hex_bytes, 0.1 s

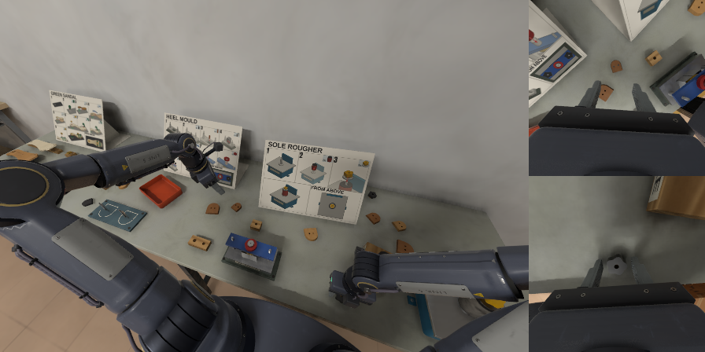R 243 693 155, 0 100 0, 95 0 -32, 52. L -172 533 481, 31 94 15, 45 0 -89, 58. Base. Camera 711, 0 71 71, 100 0 0

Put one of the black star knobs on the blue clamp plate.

7FD7FA802800800800E43800800800800800800798800800800
